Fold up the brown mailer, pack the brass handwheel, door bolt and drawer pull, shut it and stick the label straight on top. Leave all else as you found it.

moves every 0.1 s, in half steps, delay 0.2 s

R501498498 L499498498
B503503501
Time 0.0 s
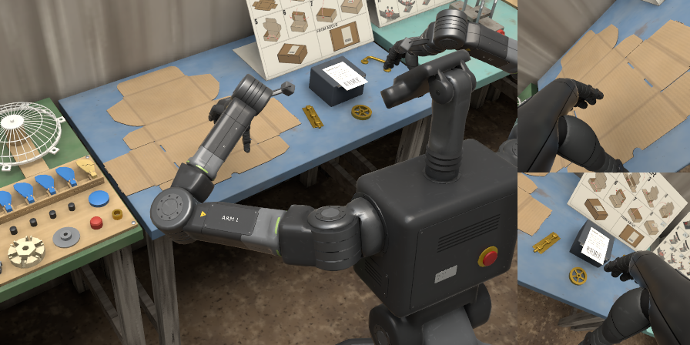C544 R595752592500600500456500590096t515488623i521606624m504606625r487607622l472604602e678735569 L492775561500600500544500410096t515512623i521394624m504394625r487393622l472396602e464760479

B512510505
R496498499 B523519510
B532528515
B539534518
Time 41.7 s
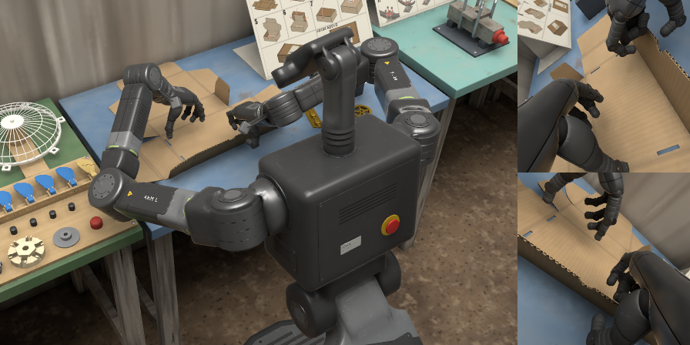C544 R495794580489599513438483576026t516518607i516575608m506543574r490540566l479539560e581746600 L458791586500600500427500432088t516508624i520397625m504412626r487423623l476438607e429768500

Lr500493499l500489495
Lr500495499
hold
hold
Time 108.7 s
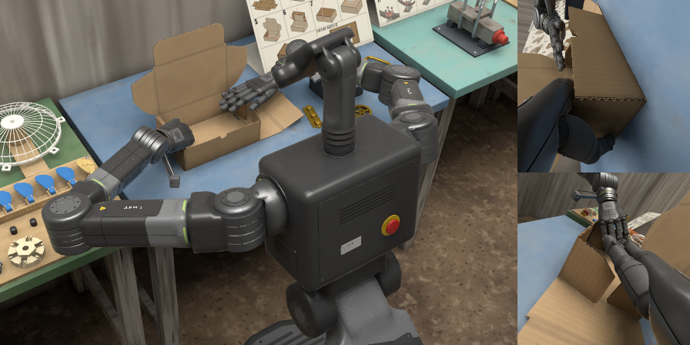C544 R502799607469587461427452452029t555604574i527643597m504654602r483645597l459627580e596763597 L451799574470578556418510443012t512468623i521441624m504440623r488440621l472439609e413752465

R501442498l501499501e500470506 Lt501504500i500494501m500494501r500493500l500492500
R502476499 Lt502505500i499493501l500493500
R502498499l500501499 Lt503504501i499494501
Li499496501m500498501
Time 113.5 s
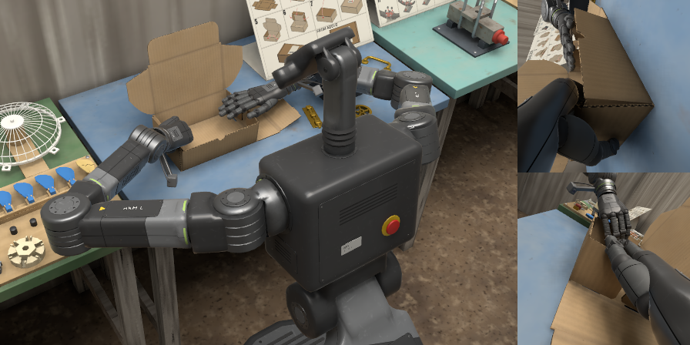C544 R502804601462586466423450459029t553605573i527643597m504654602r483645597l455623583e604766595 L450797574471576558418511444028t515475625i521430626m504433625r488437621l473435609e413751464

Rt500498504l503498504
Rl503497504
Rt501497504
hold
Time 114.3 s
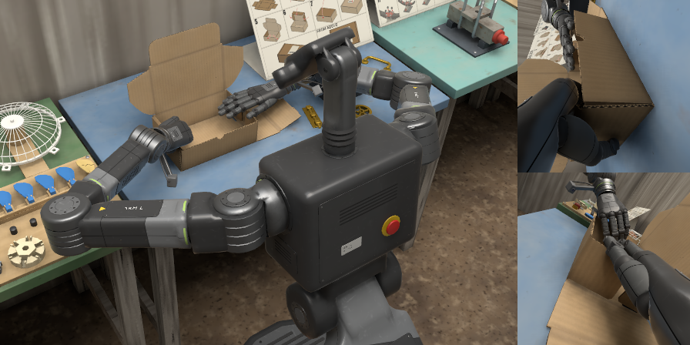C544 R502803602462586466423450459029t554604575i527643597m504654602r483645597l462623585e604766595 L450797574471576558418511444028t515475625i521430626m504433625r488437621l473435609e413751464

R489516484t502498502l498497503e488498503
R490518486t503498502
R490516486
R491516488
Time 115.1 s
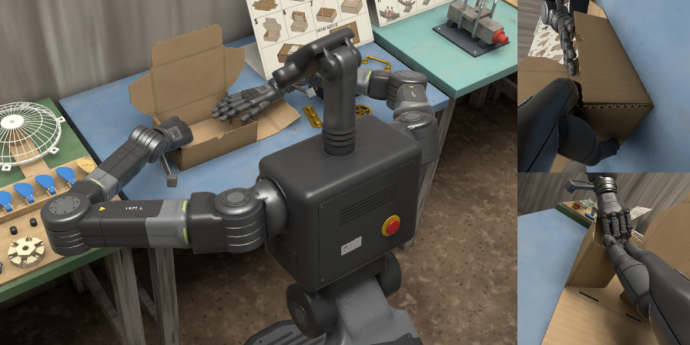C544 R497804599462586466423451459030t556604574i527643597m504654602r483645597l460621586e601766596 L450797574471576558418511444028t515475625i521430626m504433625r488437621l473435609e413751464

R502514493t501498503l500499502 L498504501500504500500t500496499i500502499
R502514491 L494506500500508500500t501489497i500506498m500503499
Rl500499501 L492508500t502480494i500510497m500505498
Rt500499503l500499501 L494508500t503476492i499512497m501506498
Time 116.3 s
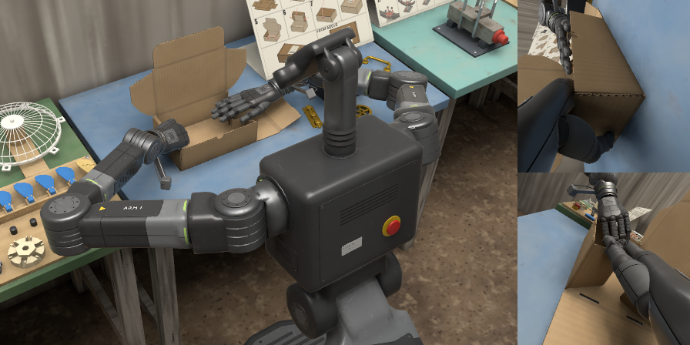C544 R497804599462586466423450459030t555604575i527643597m504654602r483645597l460624584e601766596 L448799574472576559416510447009t514464622i521440623m504440624r488439621l473437609e413750463

Rt502497503l500500501
hold
Rt502497503l500499501
hold
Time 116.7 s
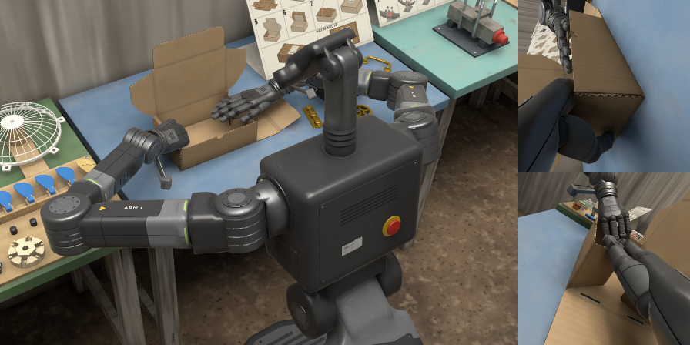C544 R497804599462586466423450459029t555604574i527643597m504654602r483645597l460624584e601766596 L448799574472577558416510446008t513463622i521441623m504440624r487440621l473438609e413750463

Rt504497502 Lt504483494m500502499
R501514496 L499524498t504486495i500504499
Rt505497502 L499528498t504487496i500503500m500501500
Rt502497503 L498530499t503488496i500502499
Rt504497502 Lt503489497i500502499r500502500
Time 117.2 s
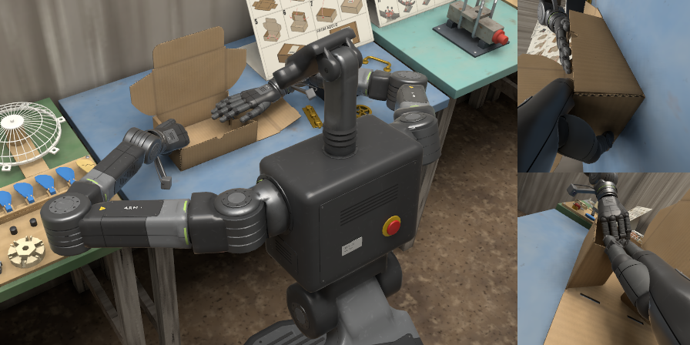C544 R497804598462586466423451460030t555604574i527643597m504654602r483645597l460623585e601766596 L448799574472577558416510446008t513464622i521441623m504440624r487440621l473438609e413750463

Rt503497502 L498532499t503490497m500501500
Li500502500
Rt503497503 Li500501500
Rt497499504
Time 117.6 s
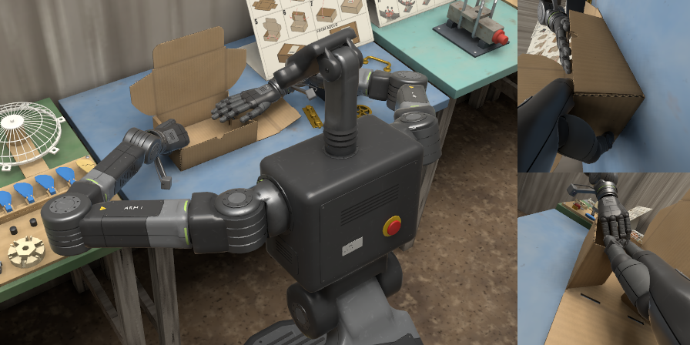C544 R497804598463586466423451460030t554604574i527643597m504654602r483645597l460623585e601766596 L448800574473577558416510446009t513464622i521441623m504440624r487440622l473438609e413750464

Rt502498503 Lt504490497
Rt500498503
Rt499499503
Lt504487496i500503499m500501499
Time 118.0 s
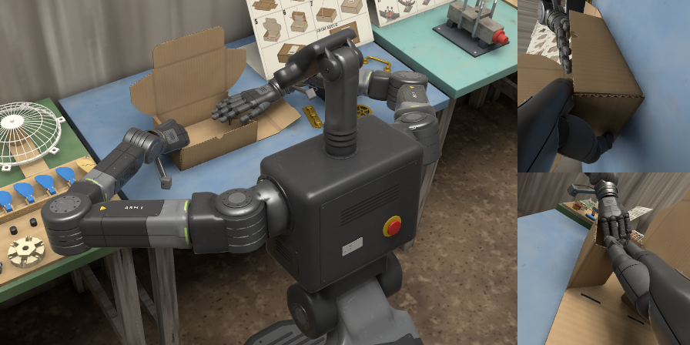C544 R497804598462586466423451459029t553604574i527643597m504654602r483645597l460623585e601766596 L448800574473577557416510446009t513464622i521441624m504440624r487440622l473438609e413750464

Lt505477490i500508497m500504498r501503499
Rt497499503 L495530497t506473488i500510496m500505498
Lt506472487i499511496m501506498r501505498l500501500
Ll500502500
Lr500504499
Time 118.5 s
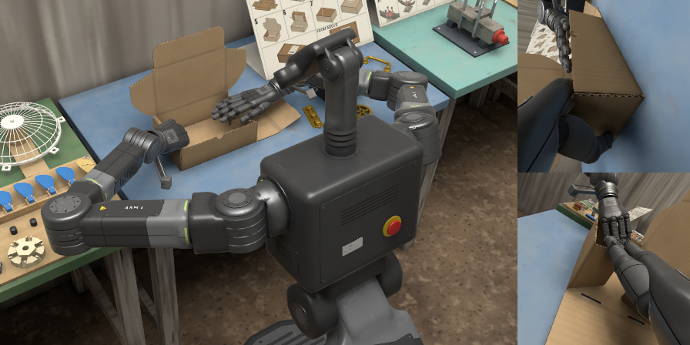C544 R498804598462586466423450459029t553605574i527643597m504654602r483645597l460623585e601766596 L448800574472577557416510446005t513462622i521443623m504442623r488441621l473438609e413750464

hold
Ll500502500
hold
L498526499r501504498
Rl501500501 L498514499
L498500499t505479492i500507498m500504499r500503499
Rl501499501 L498496501t501493498i500502499m500501499r500501500l500501500
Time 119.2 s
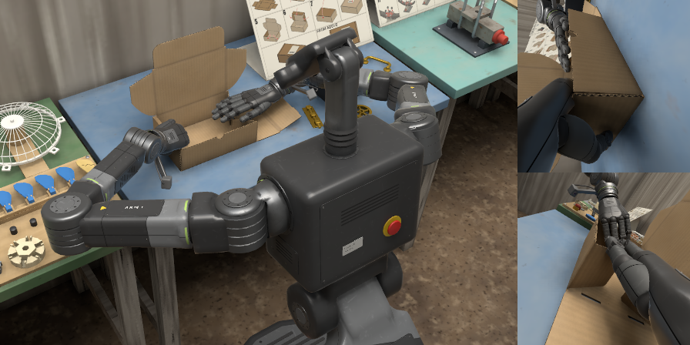C544 R498804598462586466423450459029t552605574i527643597m504654602r483645597l460623585e601766596 L448800574472577557417509446004t512462622i520444623m505442623r487441621l472440609e413750464

Rl500497503 L499492502t499501500i500500499m500500499r499500500l500499500
Rl500496505 L501490502t499501499i500499499m500499499r500499500
Rl499498502 L501488502t499501500i500499500m500499500r500498500l500498500
Rt499500501l499499500 L500490500t500501499i500499500m500498500r500498500l500497500
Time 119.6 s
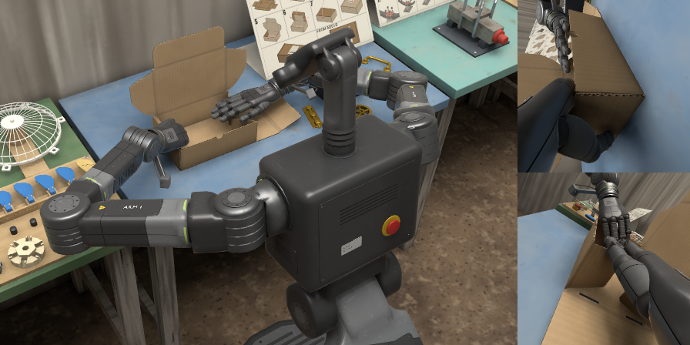C544 R497803599462586467424450459029t552604575i527643597m504654602r483645597l461623585e602766596 L448799574473577557416510447008t513464623i520442623m505441624r487440622l473439610e413750463

Rt499500501 Lt500506500i500495500m500495500r500493500l500493500
Rl498499499 Lt501508501i500492501m500493501r500493500l500492500
Rl498499499 Lt502507502i501491501m499493501
Rt500499501l498499499 Li501492502m499497501
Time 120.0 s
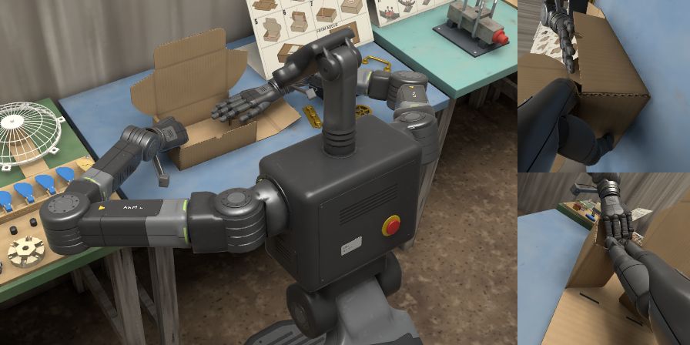C544 R497804599462586467424450458029t552605575i527643597m504654602r483645597l461623586e602766596 L448797574473576559415511448015t512467622i520438624m505437624r487437622l473435610e413749463

Rl498499499 Li501494501
Rl498499498 Li500498501
Rt500500501 Li500503500
Rt500500501l499498499 L499500504i500506499
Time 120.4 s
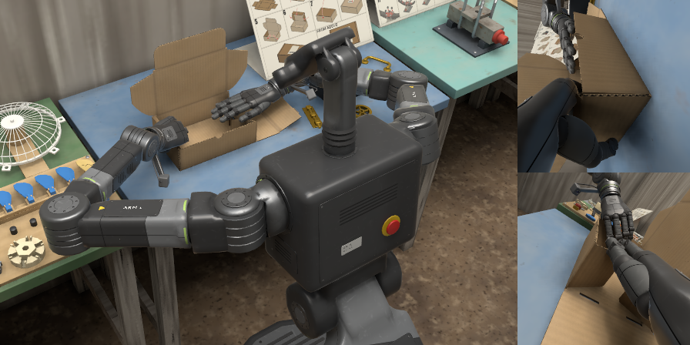C544 R497804599462586467424450458029t551605575i527643597m504654602r483645597l461623586e601766596 L448797574473576559415511448030t514474624i521427626m504431625r487432622l473429610e413749463

Rt501499501l500499499 L497500511
Rt500499502l501500500 L494498516m501502500
L495500514t501499500i500499500m500503500r500504500l499502500
Rt501498503l501500501 L498502509t501496500m500505500r500506500l499504500
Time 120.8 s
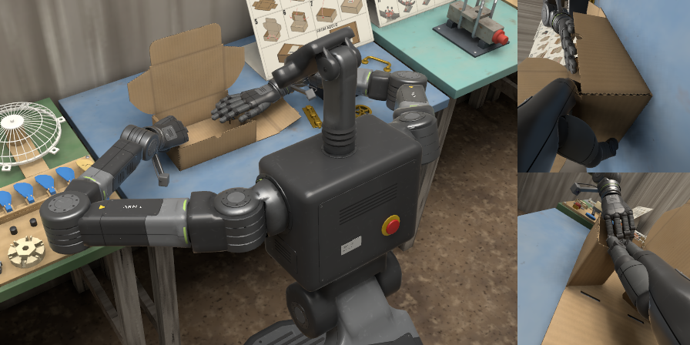C544 R497804599463586466423451459027t550606573i527643597m504654602r483645597l459621584e601766596 L447798575473576559415511448029t514474624i521430625m504431625r487431622l473429610e413749464

L501506502m499500500r500506500l500505500e500496506
Rt501497503 L499508498m500499500r500506500l500506500
Rt501498503l501500502 L499508498t500497500i500499500r500501500l500506500
Rt502497503 L499510496l500506500
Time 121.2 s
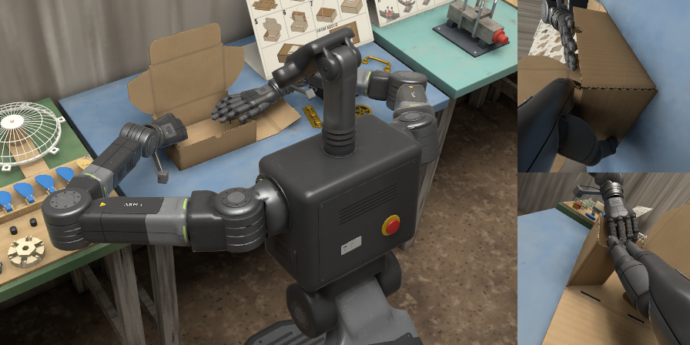C544 R497804599463586466423451459027t551606573i527643597m504654602r483645597l459622583e601766596 L447798578473576559415511448025t515471624i521429625m504434625r487437622l472433610e413749466

L499512496t500497500l500506500
L497512497t501496499i500503500m500502500r501499499l500495500
Rt502498502l500498503 L497514497t502484495i499509498m500505498
Rt502499502 L497518497t503474489i499514496m500508497
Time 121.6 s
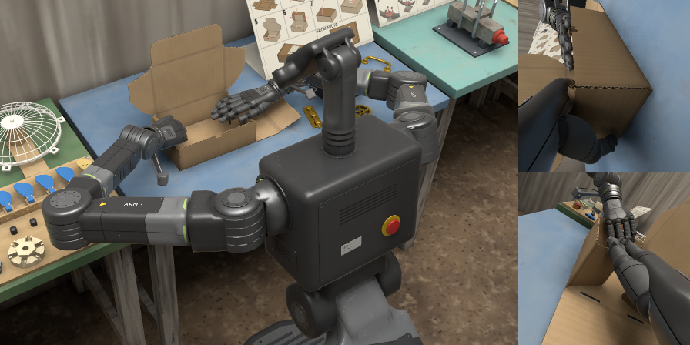C544 R497804599462586466423451459028t549605574i527643597m504654602r483645597l460624583e601766596 L447799577473576559415511448024t515469624i521428625m504433625r487437622l472440610e413749466

Rt502498502 L497518497t503474489i499512497r500505498
Rt501499502l500498503 L497518497t504473489i500509498m501507498r500504499l500503499
Rl500497504 Ll500503499
Lt504474489i500507498m500505499
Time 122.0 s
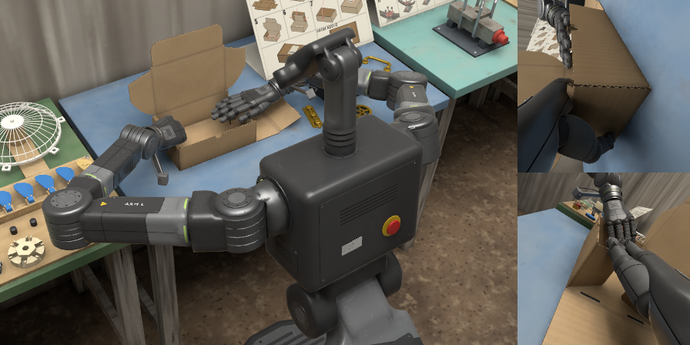C544 R497804599462586466423451459028t549605575i527643597m504654602r483645597l460624584e601766596 L446800577472577557416510446011t514465623i520439623m504438623r488437621l472434610e413749466

Lr500502500
Rt502499501
hold
Lt504477490i500504499r500502499
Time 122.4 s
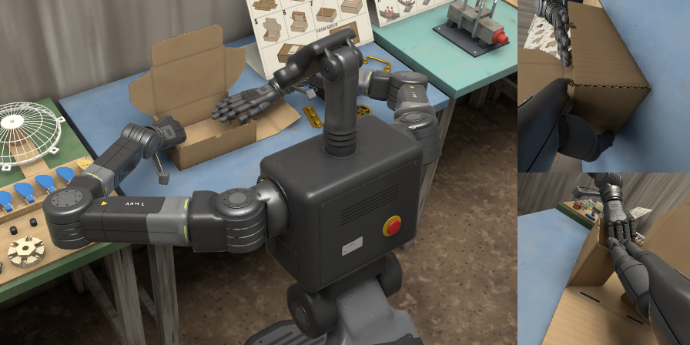C544 R497804599462586467424450459028t549605575i527643597m504654602r483645597l460623585e601766596 L446800577471577556417509445007t514463623i521442623m504441624r488439621l473437609e413749467

R502514493t501499501 L499520498t504480492i500502499m500503499
L499522498t503482493i500501499m500502499
R502514493 L499526498t503483494r500501500
L498528499t503484494i500501500m500501499
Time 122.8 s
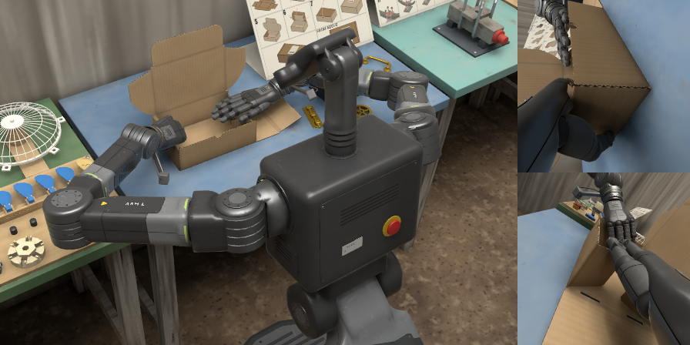C544 R498804598462586467424450459028t549606575i527643597m504654602r483645597l460623585e602766596 L446800577471577556417509445007t514463623i521442623m504441624r488440621l473437609e413749467

Lt503485495i500500501
Rt503499500 Lt503486495m500501500
hold
Lt503486495
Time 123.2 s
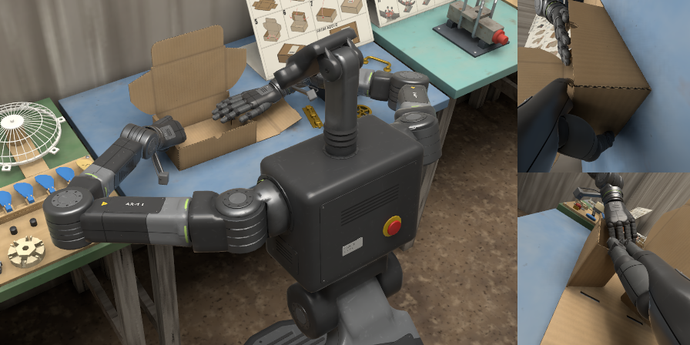C544 R498804598462586467424450459028t549606575i527643597m504654602r483645597l460623585e602766596 L446800577472577556417509445008t514463623i521441624m504440624r487439621l473437609e413749467

Lt503487495
Li500500499
Lt504483494i500502499m501502499
Rt503498501l501497503 L498528499t505473488i500507497m501505498r500503499
Lt505471486i500508497m500506498
Lt505470486i499509497m500506498
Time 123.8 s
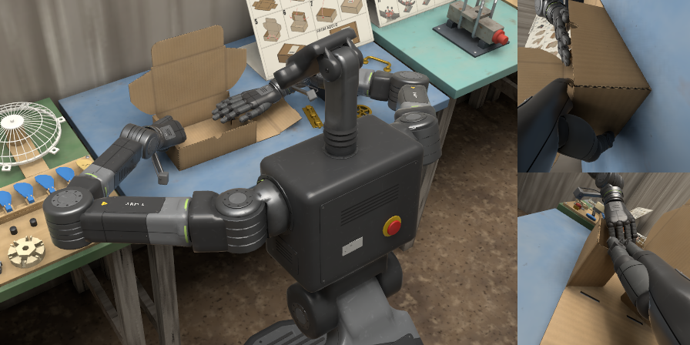C544 R498804598462586467424450459027t549606574i527643597m504654602r483645597l460623585e602766596 L446800577472578557417509446008t514463623i521441623m504440624r487439621l473437609e413749467

Rt502499501l500498502 Lm500506498
Rl499498503 Lt506471486
Rt501499501l499497503
Rl499498502
Rt500500501
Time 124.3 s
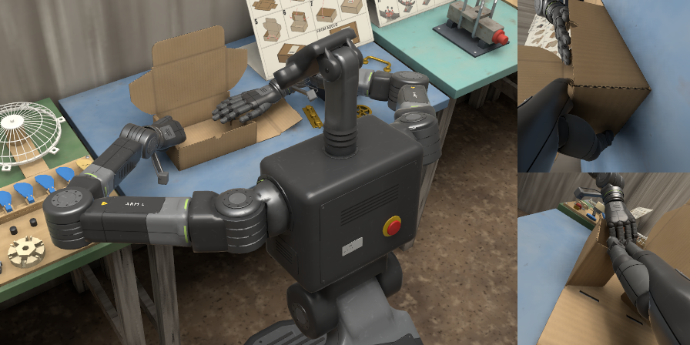C544 R498804598462586467424451459028t550605574i527643597m504654602r483645597l461623585e602766596 L446800577472578556417509445004t513462623i520444623m504442624r487440621l473437609e413749467

Rt499500502
hold
Rt499499502 Lt506472487i500506498
Rt502498501 Lt505476489i500505498m500504498
L498530501t505478491i500503499m500504499r501502500
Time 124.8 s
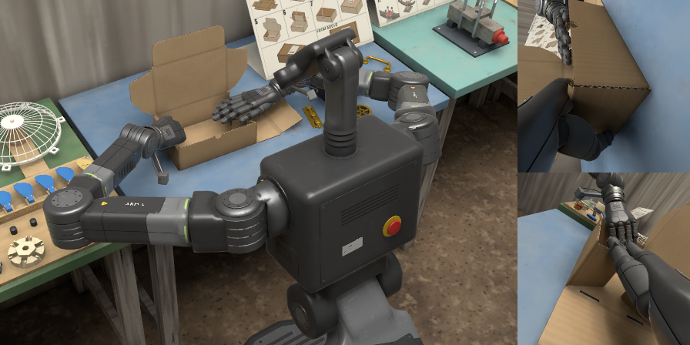C544 R498804598462586467424451458027t549606574i527643597m504654602r483645597l460622586e602766596 L446800577472578556417509445004t513462623i520444623m504442624r487440621l473437609e413749467

Rt504498501 Lt504480492m500503499
Rt503499502 Lt504481492i500502499
Rt502499502 Lt504482493i500501499
Lm500502499
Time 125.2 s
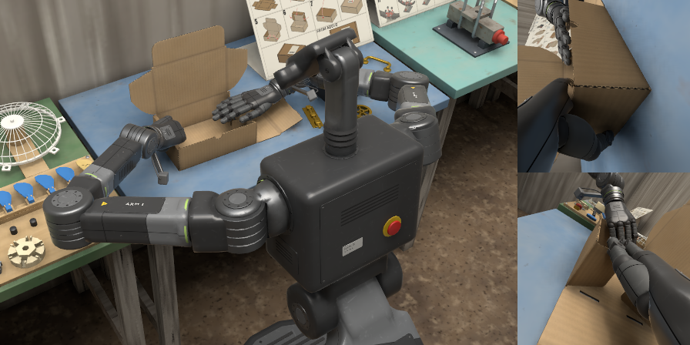C544 R498804598462586467423451459028t550606574i527643597m504654602r483645597l460622586e602766596 L446800577472578556417509446005t513462623i520443623m504442624r488440621l473437609e413749467

Lt504483494
Rt502498501 Li500501500
Rt503498501
Rt502498501 L498530499
R499510498t503498502 Lt504479492i500503499m501503499
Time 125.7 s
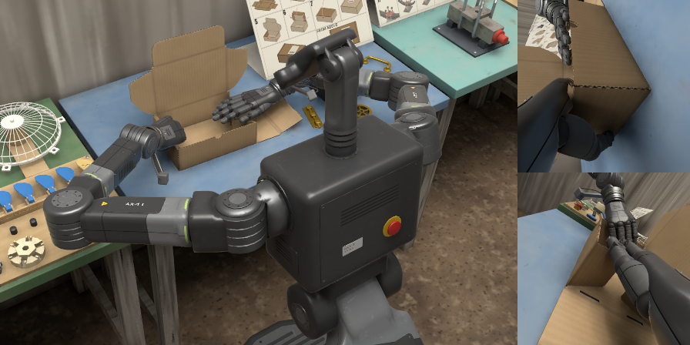C544 R498804598462586467424451459028t550606574i527643597m504654602r483645597l460622586e602766596 L446800577472578556417510446005t513463623i520443623m504442624r488440621l473437609e413749467

R499494498l499499502 L498526499t506471486i500508497m501506498r500503499
R499472498t502499502 L498522499t506470486r500504499
R496448493l499500501 Lt506469485i500509497m500507497
R496434486t502500499e506464509
R496430485l501500500e506462509
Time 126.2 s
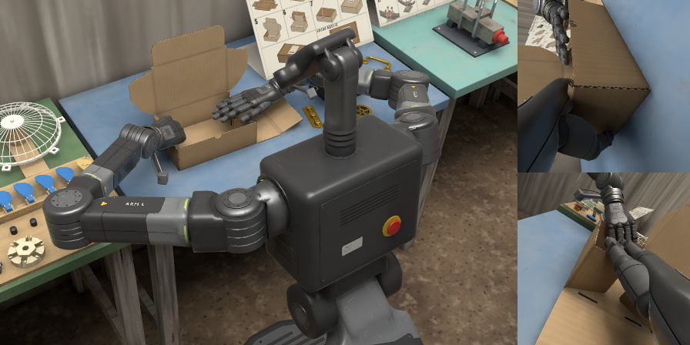C544 R498802598463587467423451459029t553604576i527643597m504654602r483645597l460622587e602765596 L446800577472578556417509446004t513461623i520443623m505442624r488440621l473437609e413749466

R498432486t502500499l501500500e506466507
R498458492l501500500
R499484498t501500499l500499500
Rt501500499l499503496
